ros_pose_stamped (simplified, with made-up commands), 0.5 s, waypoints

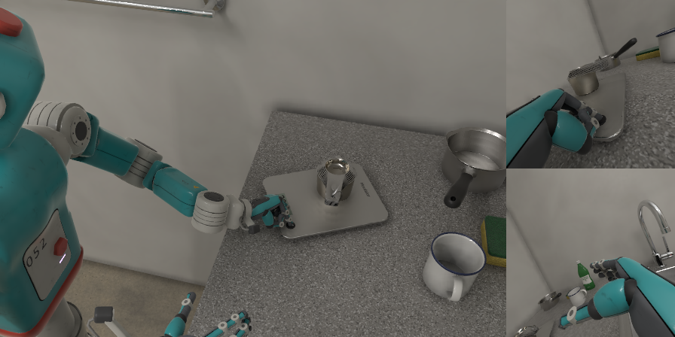R 363 -67 233, 30 95 -3, 93 -29 24, 63, tips 10 -8 81, 14 69 82, 3 70 83, -8 70 80, -19 69 68. L 395 258 26, 66 5 -75, -36 -85 -38, 0, tips 14 -29 54, 11 -32 82, 4 -29 49, -7 -26 44, -15 -26 39. Camera 481 -355 752, -18 70 -69, 97 25 0
right_pose: {position: {x: 0.3626, y: -0.0667, z: 0.2334}, orientation: {x: -0.523, y: -0.491, z: -0.608, w: 0.339}}
right_gripper: {position: 0.0634}
right_thumb: {thumb_x: 0.0098, thumb_y: -0.0076, thumb_z: 0.0813}
right_index: {index_x: 0.0139, index_y: 0.0694, index_z: 0.0821}
right_middle: {middle_x: 0.0026, middle_y: 0.0698, middle_z: 0.0827}
right_ring: {ring_x: -0.0083, ring_y: 0.0701, ring_z: 0.0803}
right_little: {little_x: -0.0186, little_y: 0.0686, little_z: 0.0676}
left_pose: {position: {x: 0.3949, y: 0.2576, z: 0.0259}, orientation: {x: -0.902, y: 0.244, z: -0.335, w: 0.119}}
left_gripper: {position: 0.0000}
left_thumb: {thumb_x: 0.0142, thumb_y: -0.0293, thumb_z: 0.0536}
left_index: {index_x: 0.0113, index_y: -0.0318, index_z: 0.0823}
left_middle: {middle_x: 0.0042, middle_y: -0.0288, middle_z: 0.0489}
left_ring: {ring_x: -0.0067, ring_y: -0.0264, ring_z: 0.0438}
left_little: {little_x: -0.0148, little_y: -0.0259, little_z: 0.0394}

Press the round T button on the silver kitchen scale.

right_pose: {position: {x: 0.3622, y: -0.0674, z: 0.2335}, orientation: {x: -0.523, y: -0.492, z: -0.609, w: 0.339}}
left_pose: {position: {x: 0.3944, y: 0.2568, z: 0.0212}, orientation: {x: -0.902, y: 0.244, z: -0.335, w: 0.119}}
left_thumb: {thumb_x: 0.0144, thumb_y: -0.0297, thumb_z: 0.0537}
left_index: {index_x: 0.0112, index_y: -0.0313, index_z: 0.0818}
left_middle: {middle_x: 0.0042, middle_y: -0.0288, middle_z: 0.0488}
left_ring: {ring_x: -0.0067, ring_y: -0.0264, ring_z: 0.0441}
left_little: {little_x: -0.0146, little_y: -0.0253, little_z: 0.0400}
